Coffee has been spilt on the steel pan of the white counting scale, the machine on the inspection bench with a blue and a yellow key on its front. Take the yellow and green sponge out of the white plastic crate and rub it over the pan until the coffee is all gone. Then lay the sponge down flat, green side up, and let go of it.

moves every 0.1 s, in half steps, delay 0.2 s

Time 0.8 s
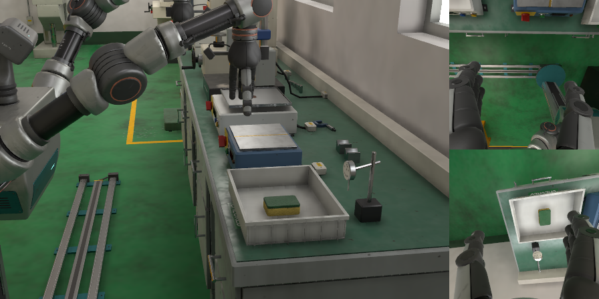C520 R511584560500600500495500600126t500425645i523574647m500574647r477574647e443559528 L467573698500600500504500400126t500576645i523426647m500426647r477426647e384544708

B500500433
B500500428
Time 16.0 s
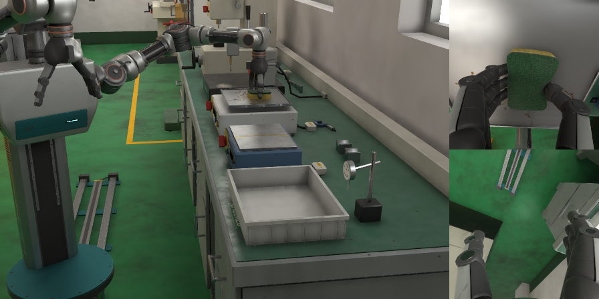C520 R400584579500600500580500560126t500425645i523574647m500574647r477574647e333559617 L535637800500600500511500401046t500536646i523472647m500472647r477472647e452582817

L459502593
L451500579
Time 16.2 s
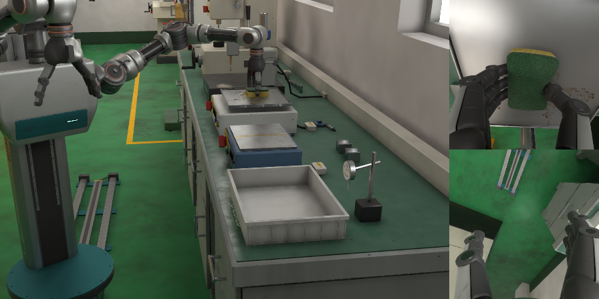C520 R400584579500600500580500560126t500425645i523574647m500574647r477574647e333559617 L533637811500600500511500401046t500536646i523472647m500472647r477472647e448581820

L444500563
L440502534
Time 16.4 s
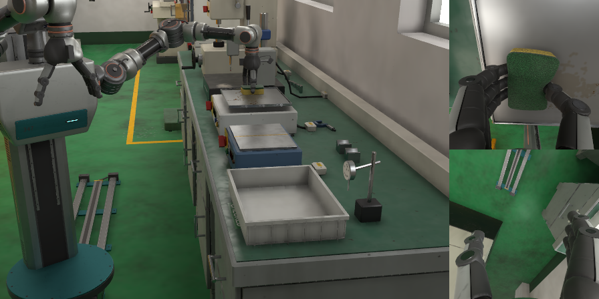C520 R400584579500600500580500560126t500425645i523574647m500574647r477574647e333559617 L528637821501600500511500401046t500536646i523472647m500472647r477472647e443579823

L441502503
L449500476
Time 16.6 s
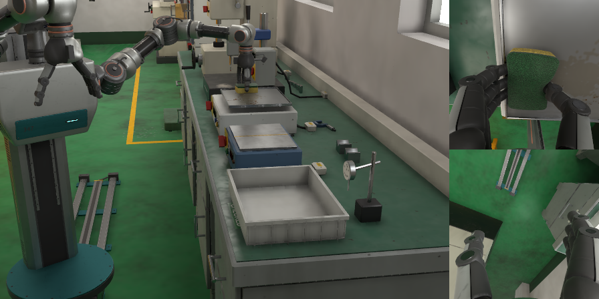C520 R400584579500600500580500560126t500425645i523574647m500574647r477574647e333559617 L521637827501600500511500401046t500536646i523472647m500472647r477472647e436577827

L461502458
L481502434
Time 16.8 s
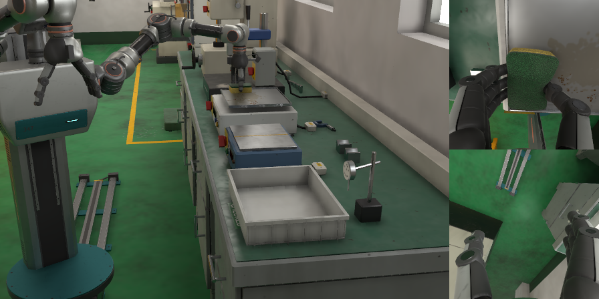C520 R400584579500600500580500560126t500425645i523574647m500574647r477574647e333559617 L515637826501600500511500401046t500536646i523472647m500472647r477472647e430574830

L496502417
L497502406
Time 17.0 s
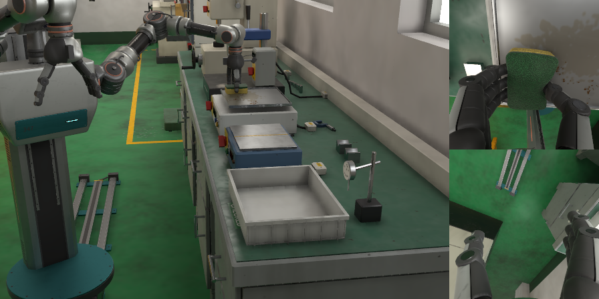C520 R400584579500600500580500560126t500425645i523574647m500574647r477574647e333559617 L511637820501600501511500401046t500536646i523472647m500472647r477472647e426572830

L498502401
L503502403
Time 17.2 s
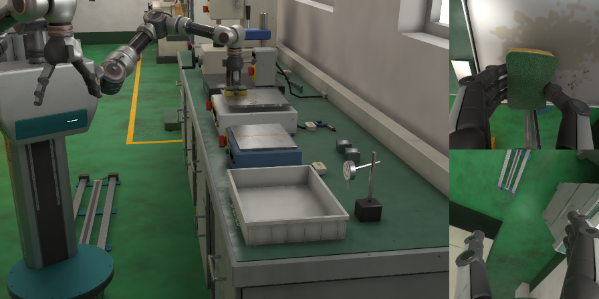C520 R400584579500600500580500560126t500425645i523574647m500574647r477574647e333559617 L511637811501600501511501401046t500536646i523472647m500472647r477472647e427570829

L512502408
L528502417
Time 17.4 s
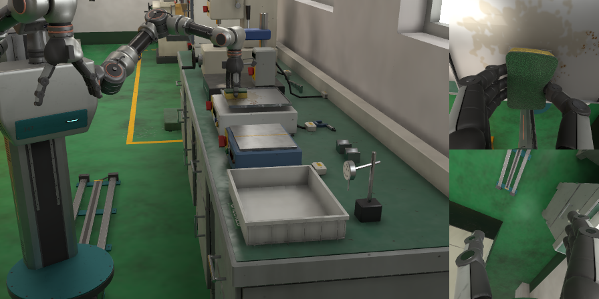C520 R400584579500600500580500560126t500425645i523574647m500574647r477574647e333559617 L510637800501600501511501401046t500536646i523472647m500472647r477471647e429569828

L546502429
L566502444
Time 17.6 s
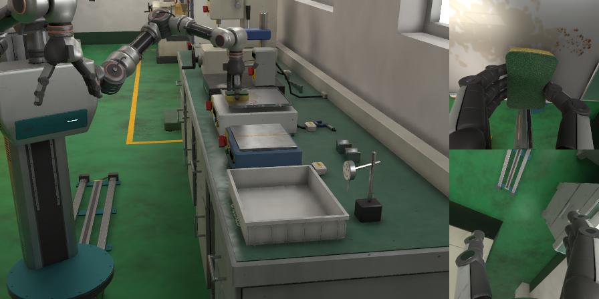C520 R400584579500600500580500560126t500425645i523574647m500574647r477574647e333559617 L512637790500600501511501401046t500536646i523472647m500472647r477471647e432569825

L582502457
L588502472
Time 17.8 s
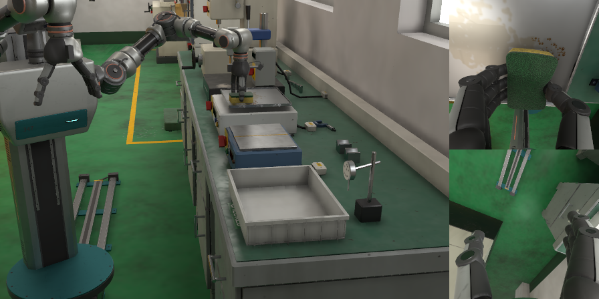C520 R400584579500600500580500560126t500425645i523574647m500574647r477574647e333559617 L517637783500600501511501401046t500536646i523472647m500472647r477471647e439571822

L584500484
L556486488
